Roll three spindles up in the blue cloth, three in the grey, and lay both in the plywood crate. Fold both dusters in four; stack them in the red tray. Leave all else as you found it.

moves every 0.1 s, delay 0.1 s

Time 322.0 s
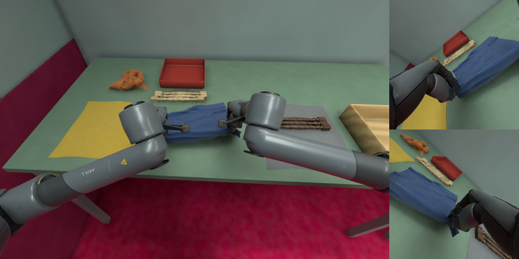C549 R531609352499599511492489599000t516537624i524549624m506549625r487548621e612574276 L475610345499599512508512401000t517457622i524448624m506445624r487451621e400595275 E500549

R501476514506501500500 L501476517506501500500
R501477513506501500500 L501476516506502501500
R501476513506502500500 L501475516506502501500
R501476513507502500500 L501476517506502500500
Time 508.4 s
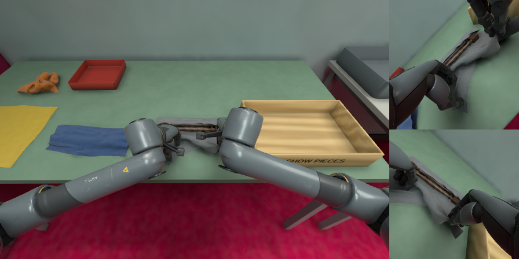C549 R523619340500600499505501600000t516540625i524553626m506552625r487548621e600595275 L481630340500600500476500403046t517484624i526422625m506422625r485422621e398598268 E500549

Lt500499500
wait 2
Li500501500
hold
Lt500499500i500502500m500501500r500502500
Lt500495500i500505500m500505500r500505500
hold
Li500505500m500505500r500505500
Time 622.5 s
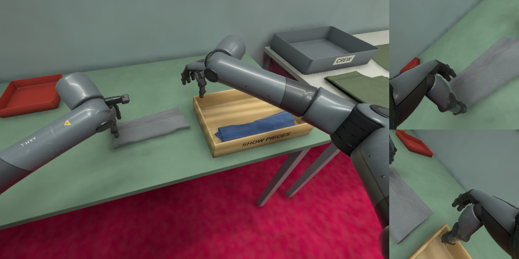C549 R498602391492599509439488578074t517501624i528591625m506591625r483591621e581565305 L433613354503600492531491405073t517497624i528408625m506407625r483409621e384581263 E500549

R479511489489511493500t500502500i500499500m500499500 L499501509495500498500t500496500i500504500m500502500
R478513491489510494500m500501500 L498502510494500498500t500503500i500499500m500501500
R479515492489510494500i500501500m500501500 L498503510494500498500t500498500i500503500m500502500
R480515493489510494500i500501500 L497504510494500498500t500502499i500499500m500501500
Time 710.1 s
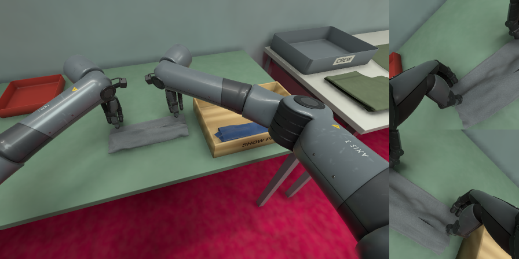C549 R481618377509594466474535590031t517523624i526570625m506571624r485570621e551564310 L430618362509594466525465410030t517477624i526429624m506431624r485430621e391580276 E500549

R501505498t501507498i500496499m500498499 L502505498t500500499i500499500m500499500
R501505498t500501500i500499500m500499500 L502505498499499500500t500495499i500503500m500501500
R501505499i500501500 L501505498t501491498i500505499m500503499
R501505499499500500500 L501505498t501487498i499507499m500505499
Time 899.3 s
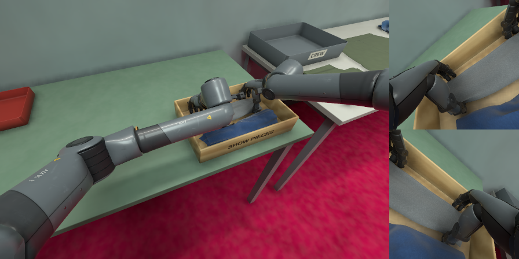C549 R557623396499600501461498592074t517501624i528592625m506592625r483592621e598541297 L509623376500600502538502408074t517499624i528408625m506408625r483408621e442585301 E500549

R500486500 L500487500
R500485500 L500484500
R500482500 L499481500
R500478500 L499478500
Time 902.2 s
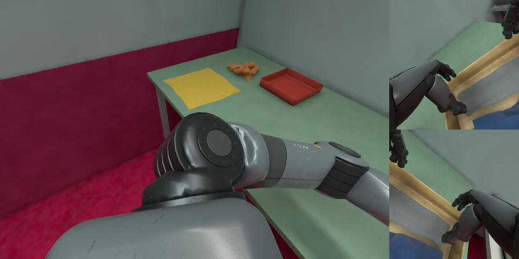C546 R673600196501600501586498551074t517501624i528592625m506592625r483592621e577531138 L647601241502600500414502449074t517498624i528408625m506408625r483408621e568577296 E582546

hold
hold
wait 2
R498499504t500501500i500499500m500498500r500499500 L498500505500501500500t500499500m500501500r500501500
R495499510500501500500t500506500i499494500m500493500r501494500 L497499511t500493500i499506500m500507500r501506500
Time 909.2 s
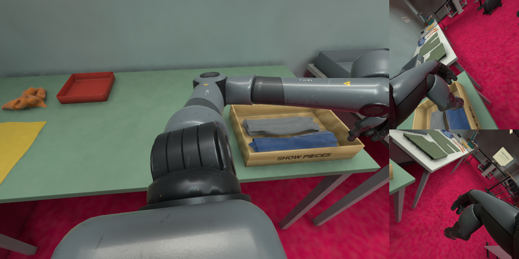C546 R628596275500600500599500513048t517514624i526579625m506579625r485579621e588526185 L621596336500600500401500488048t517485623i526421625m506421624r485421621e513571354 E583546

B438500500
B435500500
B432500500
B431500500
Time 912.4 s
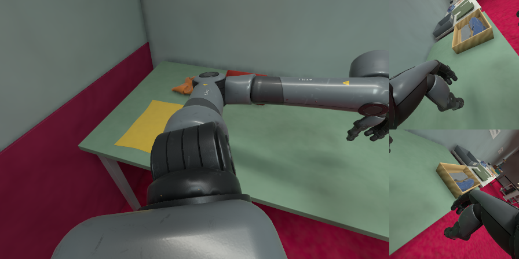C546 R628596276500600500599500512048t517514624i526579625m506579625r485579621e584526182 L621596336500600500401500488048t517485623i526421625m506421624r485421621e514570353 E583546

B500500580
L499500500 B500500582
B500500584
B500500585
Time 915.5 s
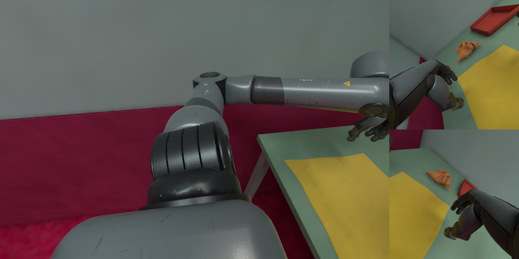C546 R628596275500600500599500512048t517514624i526579625m506579625r485579621e586526184 L621596336500600500401500488048t517485623i526421625m506421624r485421621e511571354 E583546

E453502
E419504
E389505
E366506
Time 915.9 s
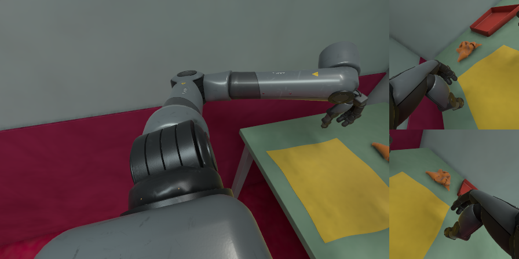C547 R619596296500600500596500529048t517514624i526579625m506579625r485579621e592526199 L601596354500600500404500472048t517485623i526421625m506421624r485421621e490570354 E574546

E354506
E353506
E363505
E384504
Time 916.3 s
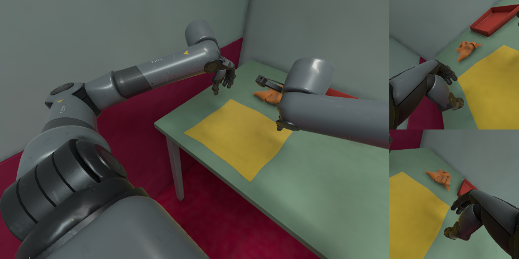C548 R559595352500600500562500578048t517514624i526579625m506579625r485579621e592525257 L512595390500600500437500422048t517485623i526421625m506421624r485421621e420570326 E539548

E414503
E449502
hold
hold
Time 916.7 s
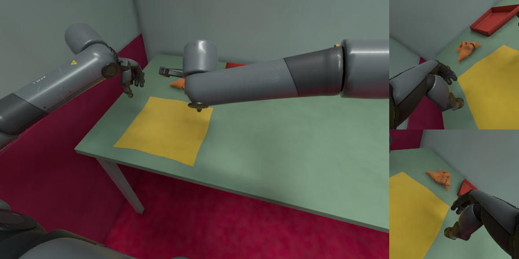C549 R503595366500600500524500597048t517514624i526579625m506579625r485579621e572525293 L444595380500600500475500403048t517485623i526421625m506421624r485421621e387570285 E514549

hold
hold
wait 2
R500503500 L500503500
R500507499 L500507500
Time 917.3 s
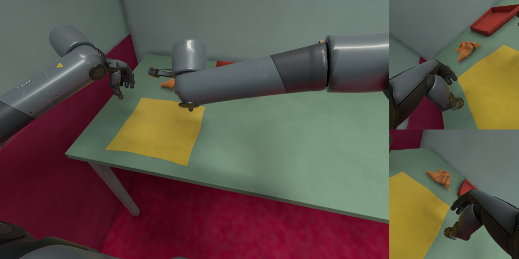C549 R499595366500600500521500598048t517514624i526579625m506579625r485579621e570525295 L439595379500600500478500402048t517485623i526421625m506421624r485421621e385569281 E513549

R499515499 L499515499
R499521499 L498521499
R499526498 L498527499
R498529498 L498530499
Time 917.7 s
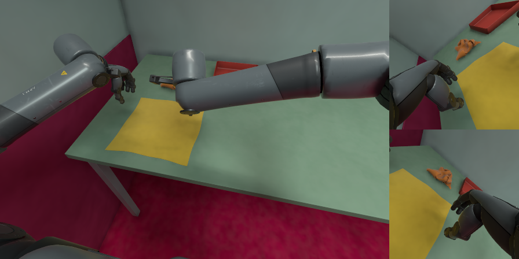C549 R499601365500600500522500598048t517514624i526579625m506579625r485579621e569528296 L439601378500600500478500402048t517485623i526421625m506421624r485421621e385572280 E513549

R498531498e494513504 L498532499
R499530498500501500500 L498531499
R499528498 L498529499
R499525499 L499525499
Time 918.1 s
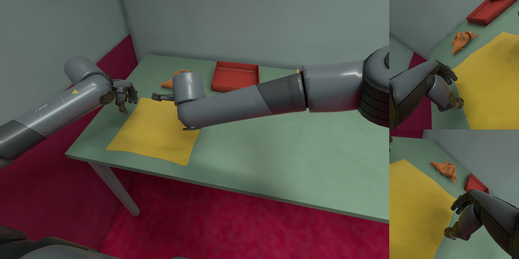C549 R498614365500600500522500598048t517514624i526579625m506579625r485579621e567534297 L438614378500600500478500402048t517485623i526421625m506421624r485421621e386577277 E513549

R500520499 L499521499
R499516499 L500516500
R499512499 L500512500
R500509500 L500509499
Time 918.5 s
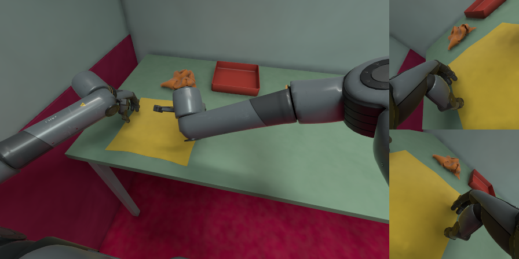C549 R497623364500600500522500597048t517514624i526579625m506579625r485579621e566540299 L438624378500600500478500402048t517485623i526421625m506421624r485421621e387581275 E513549

R501507500 L500507499
R500506500 L500506500
R500504500e498498500 L500504500
R500502500e499499500 L500502500
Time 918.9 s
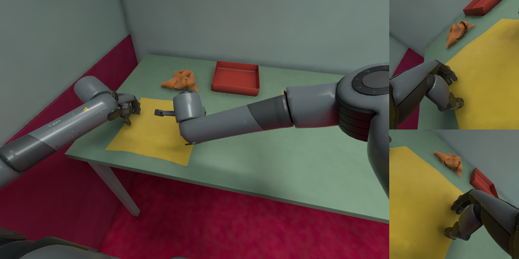C549 R498627364500600500522500597048t517514624i526579625m506579625r485579621e565543299 L438627378500600500478500402048t517485623i526421625m506421624r485421621e387582275 E513549

L500501500
hold
hold
R500500500
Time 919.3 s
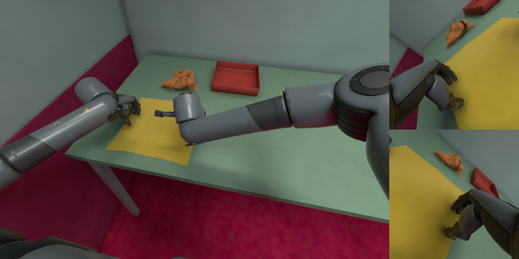C549 R497628364500600500522500597048t517514624i526579625m506579625r485579621e565542299 L438628378500600500478500402048t517485623i526421625m506421624r485421621e387582275 E513549

R500502499 L500501500
R500503499 L500502500
R500503500 L500503500
R500503500 L500503499
R500504500m500501500 L500503499
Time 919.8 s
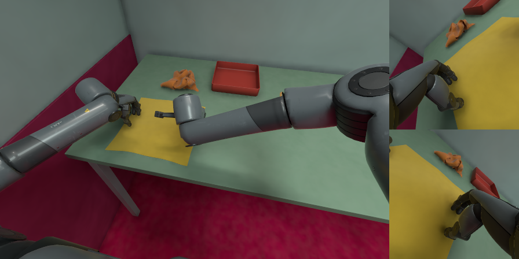C549 R497628364500600500522500597048t517514624i526579625m506578625r485579621e565543299 L438629378500600500478500402048t517485623i526421625m506421624r485421621e388583275 E513549

L500504500
hold
Rm500501500
L500504500
Rt500501499
Rm500501500
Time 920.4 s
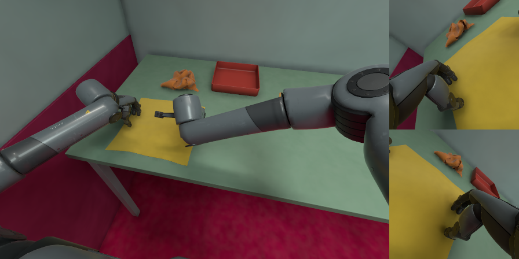C549 R497629365500600501522499597048t517514623i526579625m506579624r485579621e565543299 L438629378500600501478501402048t517485623i526421625m506421624r485421621e387583275 E513549

R501504500 Lm500499501
L500505500
Lt500500501
R500504500t500500501m500501501
hold
Lt500501500
hold
Rt500503500i500497500m500498500r500497500 Lt500497500i500503500m500503501r500503500
R501505500t500505500i500495500m500495500r500495500 Lt500495500i500505500m500505500r500505500
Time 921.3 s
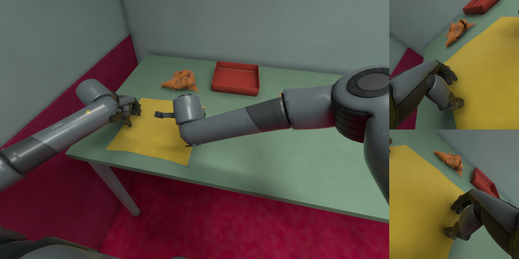C549 R497628365500600501522499597047t517515624i526579625m506579625r485579621e565543299 L438629378499600501478501402048t517485624i526421625m506421625r485421621e388583275 E513549

Rr500495500 Li500505500m500505500r500505500
Ri500495500m500495500r500495500 Lt500495500i500505500m500505500r500504500
Rt500501500i500499500m500500501r500495500 Lt501495499i500502500m500501500r500505500
R500506501t501507499i500496500m500499500r500495500 Lt501489498i500505499m500502499r500505500
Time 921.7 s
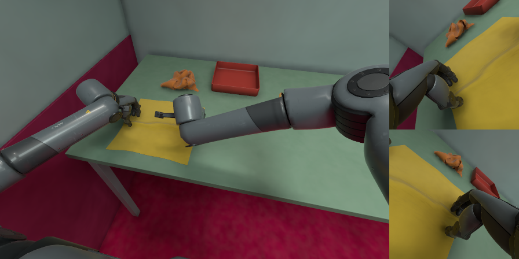C549 R497628365500600500522499597039t517518624i526574625m506573624r485573621e565543300 L438629378499600501478501403038t516482624i526427625m506427625r485427621e388583276 E513549

Rt501514498i499493499m500497499 Lt501483497i499509498m500504499r500505500
Rt501517497i499491498m500496499r500497500 Lm500504499
R501505499i499492498m500495499r500497500 L499505501t501493499m500504500r500503500
R501505499t500504499i500496500r500496500 L499505500t500501500i500502500r500504500
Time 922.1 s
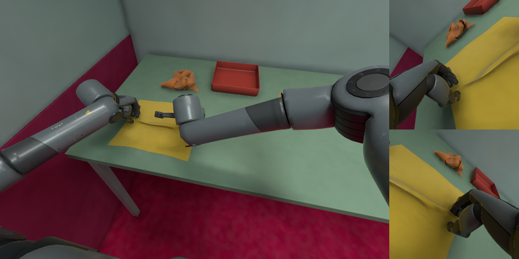C549 R497629365500600501522499597020t517531622i525566623m506570623r486568621e565544299 L438630378500600501478501403017t517466621i525434623m506431623r486432621e388583275 E513549

Rt500498501i500499501m500498501r500496500 Lt500504501i500500501
Rt500496501i500501501 Lt500505501m500500501r500503500
R501506499t500496502r500497500 L499506500i500499501
Rm500499501 Lt499503501r500502500
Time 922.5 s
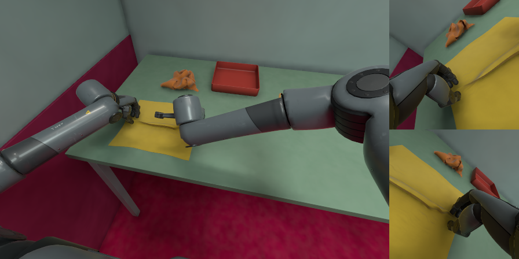C549 R497629365500600501522499597018t518531622i525564624m506567624r486564621e565544299 L438629378500600501478501403019t518469622i525435624m506433624r486437621e388583275 E513549

Rt499497501r500498500 Lt499503501
Rr500498500 Lm500500501
hold
Rt499496501 Lt500503501
Ri500501501
Rt500498501i500500501 Lt500501500
R500506500t500502500i500498500m500499500 L499506500t500497500i500502500m500502500
Rt500506499i500496499m500497500r500499500 Lt500494499i500504500
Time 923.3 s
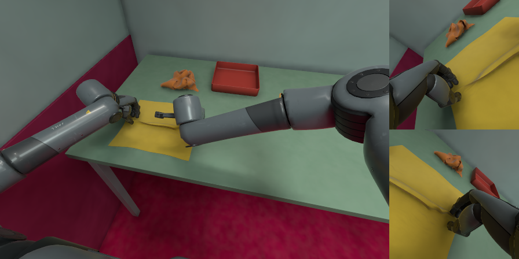C549 R497629365500600501522499597018t517531623i525564624m506566624r486561621e565544300 L438629379500600501478501403020t517470623i525435624m506434624r486438621e388583276 E513549

Rt501507499i500495499 Lt500494499m500502500r500501500
R501505499499500500500m500497500r500498500 Lt501494499i500504499m500502500r500502500
Rt500504499i500497500 Lm500502500r500503500
Rt500503499i500497500m500498500r500498500 L499505499499500500500i500502499m500502500
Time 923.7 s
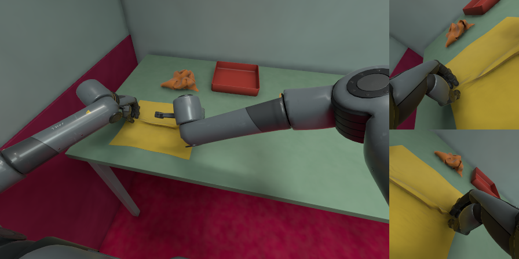C549 R497629365500600501522499597008t518537622i525560624m506562624r486559621e565544299 L438630379500600501478501403009t518464622i525439623m506437623r486439621e388583275 E513549

R501505500t500503499m500498500r500498500 Lt500498499i500502500m500502500
Li500502500
Ri500497500r500498500 L499505500r500501500
Rt500503500i500497499m500499500 Lt500499500
Li500501500
Ri500497499m500498500r500499499
Rt500503499
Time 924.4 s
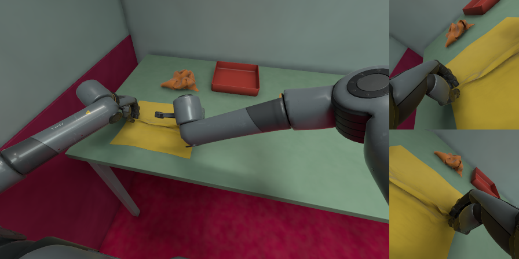C549 R497629365500600501522499597003t517539622i525558624m506559624r487556621e565544299 L438630378500600501478501403005t518462621i525441623m506439623r486442621e388583275 E513549

Rr500499500 Lt500498500i500502500m500501501r500501500
Rm500498500
Rt500503499r500499500
Lt500497499m500501500r500501500
Li500503499
R501506499i500496499 Lr500501500
hold
Li500502500
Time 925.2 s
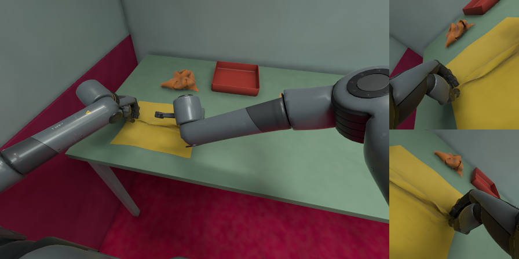C549 R497629365500600501522499597003t517539622i524558624m506558624r487555621e565544299 L438630378500600501478501403003t518461621i525442623m506441623r487444621e388583275 E513549

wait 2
R500505500t501509497i500494498m500497499 L499505500t500493498i500505499m500502500
Rt501512496i499492498 L499504500t500489496i499507498m500503499
R500504500m500497499 L500504500r500501500
R499503500i499492497m500496499r500499500 L500503500t501489496m500503499
Rt502512496
Ri499492497m500495498r500499500 L500503500
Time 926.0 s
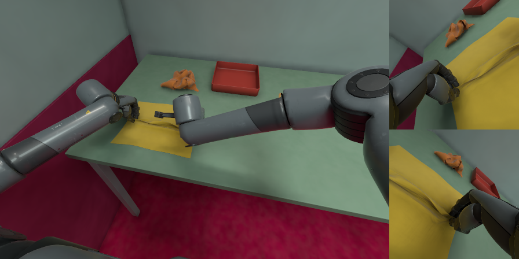C549 R497629365500600501522499597001t517540621i524556624m506558624r487554621e564544299 L438629378500600501478501403001t518460621i524443623m506442623r487445621e388583275 E513549

R500503499r500499500 L500502500i499507498m500503499r500501500
Lt501489496
hold
R500502500 Lm500503499
hold
Lm500504499r500501500
Lt501488496
Li499508497
hold
L500502500
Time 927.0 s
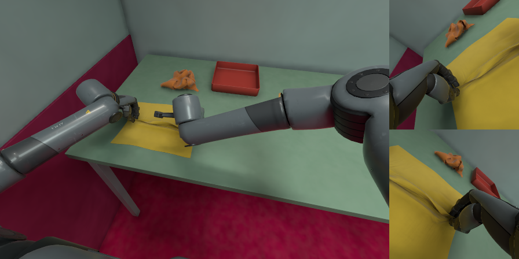C549 R497629365500600500522500597000t517541622i524557624m506558624r487553621e564544299 L438629378500600501478501403000t518460622i524443624m506443624r487447621e388583275 E513549

R500501500 L500501500
R500499500 L500500500
R500497500 L500497500
R500494500i499491497 L500494500
R500492500500499500500 L500492499500499500500m500504499
R500491500 L500491499
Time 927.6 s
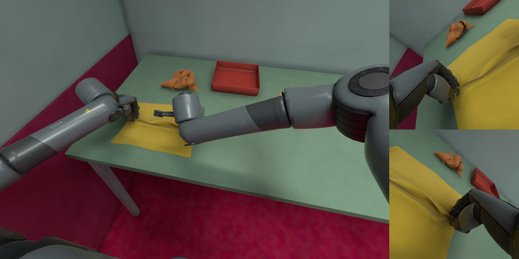C549 R497627364500600500522500597000t517541622i524557624m506558624r487553621e565543299 L438628378500600500478500403000t518459622i524443624m506443624r487447621e387583275 E513549

R500490500t502512495r500499500 L500490499r500501500
R500489501 L501488500t501488495i499509497
R500487501 L501486500
R500485500501500500500 L500485500
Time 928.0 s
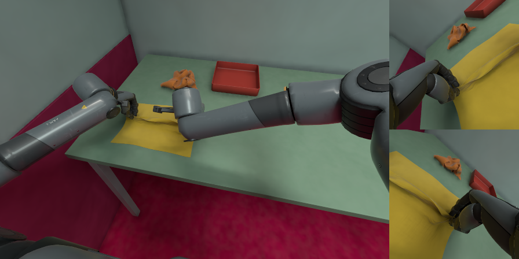C549 R497623365500600500521500598000t517540622i524557624m506557624r487552621e566541299 L438624377500600500479500402000t518460622i524443624m506444624r487447621e387581275 E513549

R500484499e503489498 L500484499501500500500t501487495
R500483499e502488498 L500483499
R500483500501500500500e502489498 L500483500501500499500
R500483500 L500483500501500499500m500504498
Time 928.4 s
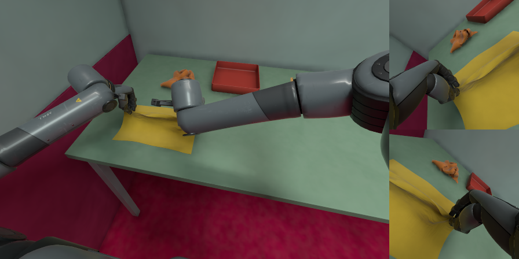C549 R497616364500600501521499598000t517540622i524557624m506557624r487552621e567536298 L438616377500600501479501402000t518460622i524443624m506444624r487447621e386578276 E513549

R500483500501500499500 L500483500501500500500
R500483500502500499500 L500482500502500500500
R501482500502500499500 L501481500
R501480500502500499500 L501480500502500499500
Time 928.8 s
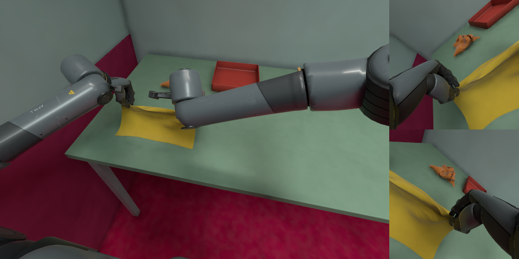C549 R497608365501600504521496598000t517540622i524557624m506557624r487552621e568532297 L438609377501600504479504402000t518460622i524443624m506444624r487447621e385576276 E513549

R501480500503500500500 L501479500503500499500
R501479500504500500500e503486496 L501480500504500500500
R501479501503500499500 L501479500504500500500
R501480501503500499500 L501479500503500499500
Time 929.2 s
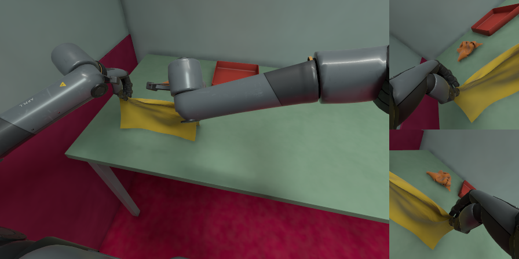C549 R497599365501600508521492597000t517540622i524557624m506557624r487552621e569527296 L439600378502600508479508403000t518459622i524443624m506444624r487447621e384573275 E513549

R502480502504499499500 L502480501503500499500
R505481503504499499500 L504481501504499499500
R507482505504498499500 L506482502505498499500
R507484507504498499500 L507484502504497499500
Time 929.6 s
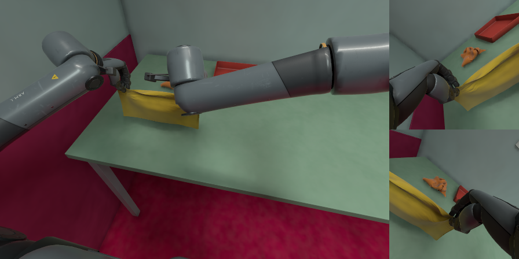C549 R498591366503599514520486597000t517540622i524557624m506557624r487552621e571523294 L440591378503599513480514403000t518459622i524443624m506444624r487447621e383572276 E513549

R508487508504498499500 L507487502504497499500
R506491506503498500500 L505491501503498500500
R504494504502498500500 L503494501502499500500
R502497502 L502496501
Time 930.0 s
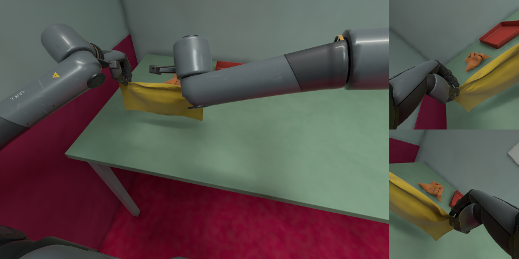C549 R501585369503598519517480597000t517541622i524557624m506557624r487552621e574522293 L442586379503598519484519403000t518459622i524443624m506444624r487447621e384572277 E513549

R501499501
hold
hold
hold
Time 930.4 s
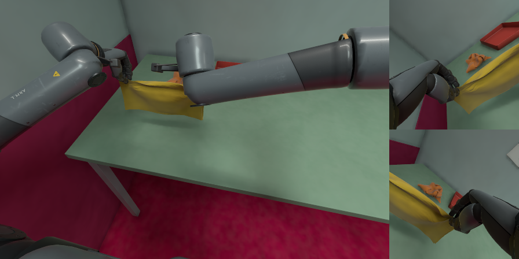C549 R502584370503598520516480597000t517541622i524557624m506557624r487552621e575521292 L443585380503598520484520403000t518459622i524443624m506444624r487447621e384572278 E513549

hold
hold
hold
hold
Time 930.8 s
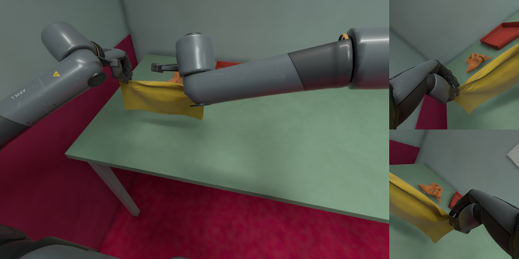C549 R502584370503598520516480597000t517541622i524557624m506557624r487552621e575522292 L443585380503598520484520403000t517459622i524443624m506444624r487447621e384572278 E513549

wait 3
R501500502500499500500 L501500500500499500500
R502500505501497500500 L502500500501497500500
R505500511501495500500e504500499 L504500499501495500500
R506500516501492500500e505501499 L507501499501493500500
R507500520501490500500e507504499 L508500500501492500500
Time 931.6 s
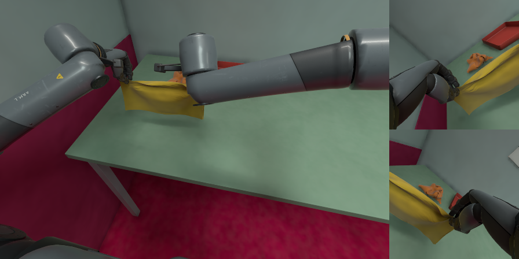C549 R503584372503598521512479597000t517541622i524557624m506557624r487552621e576522292 L444585379503598521488521403000t517459622i524443624m506444624r487447621e385572278 E513549

R509501522501489500500e508506499 L509500500501491500500
R509500523502489501500 L509501500501490500500
R508500523502489501500 L509501500501490500500
R508501523502489501500 L509501500501491500500
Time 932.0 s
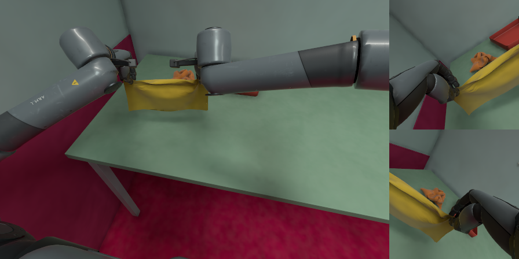C549 R506584382499597523496477597000t517541622i524557624m506557624r487552621e578524292 L447585379500597522502522403000t517459622i524443624m506444624r487448621e387574282 E513549

R508501523502489501500 L509501500502491500500
R507502523501489500500 L510503500501491501500
R506503522501489500500e495505503 L511504501501491501500
R505505521501489501500e493505504 L512505502501491500500
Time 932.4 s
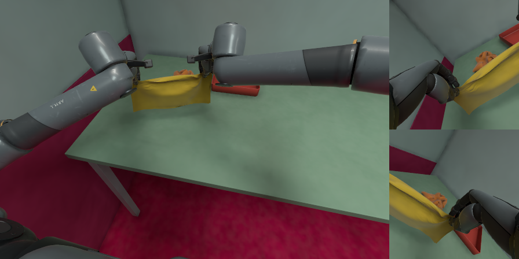C549 R509585392495597524480476595000t517541622i524557624m506557624r487552621e579528293 L451586380496597524515524404000t517459622i524443624m506444624r487448621e391576287 E513549

R505505521501489501500 L512505501501492500500
R505505522501490501500 L512505501501493500500
R505505522502490500500 L513505501501492500500
R504504521502490500500 L512506502500492500500
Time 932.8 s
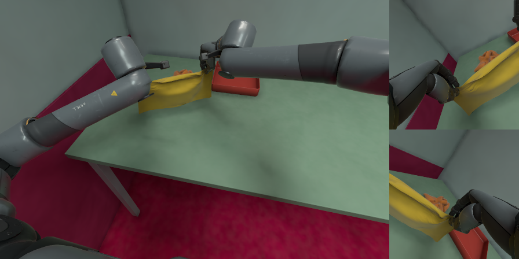C549 R511588402490597523465475590000t518541622i524557624m506557624r487552621e575531295 L456588380493597525527526407000t517459622i524443624m506444624r487448621e397578293 E513549

R504504520502490500500 L512506501500493501500
R504506517502491500500 L512506500501494501500
R505508512501493500500 L510507499502495500500
R505509506501495501500 L508509497501496500500
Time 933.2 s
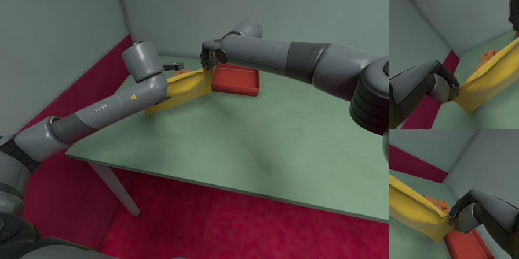C549 R513590410486596524452472583000t518541622i524557624m506557624r487552621e568539298 L462590381489596525537527411000t517459622i524443624m506444624r487448621e404581298 E513549

R505509501502497501500 L506509495501497501500
R505509497502499500500 L505510493502499501500e500502499
R505510494502500500500 L505511493
R505510492e513495497 L505510492501500500500
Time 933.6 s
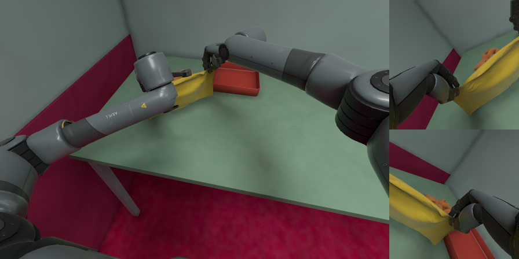C549 R515594411484596525448470580000t518541622i524557624m506557624r487552621e569544298 L464595379487595527540530413000t517459622i524443624m506444624r487448621e406583299 E513549

R505510492501500501500e512494497 L506509491501500501500
R506508490 L506509490
R507508488501500501500 L506508490501500500500
R508507488 L507507488
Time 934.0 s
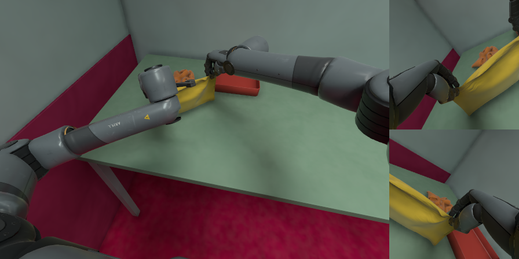C549 R517598408483595527449469580000t518541622i524557624m506557624r487552621e575542297 L467599375487595528540531414000t517459622i524443624m506444624r487448621e406585297 E513549

R507507488 L507506488501500501500
R504504493 L505504493
R501501497
hold
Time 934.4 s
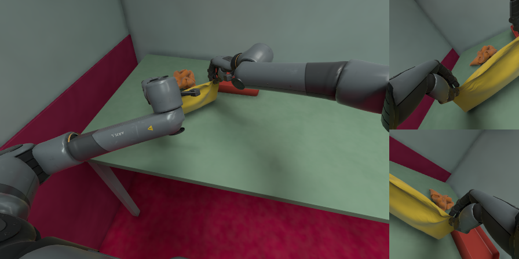C549 R520601404483595528449467580000t518541622i524557624m506557624r487552621e580539295 L470601371486594530540533414000t517459622i524443624m506444624r487448621e406587297 E513549

R500500500
hold
hold
hold
